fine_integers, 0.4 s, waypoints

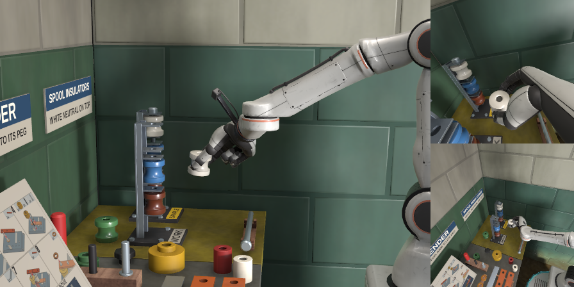R 622 -255 199, 72 -15 -68, -17 -98 4, 45, tips 21 33 176, 34 99 178, 9 97 177, -14 61 79, -31 60 72. Base. Camera 311 1323 570, 17 -97 -20, -99 -17 0
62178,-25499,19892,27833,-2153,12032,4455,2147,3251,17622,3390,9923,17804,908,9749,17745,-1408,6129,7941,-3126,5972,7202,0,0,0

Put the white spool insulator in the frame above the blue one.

64453,-17001,28261,27585,87,14206,2993,2476,5671,17098,3262,8579,17492,822,8691,17414,-1425,6163,7910,-3077,5969,7203,-10,-7,0
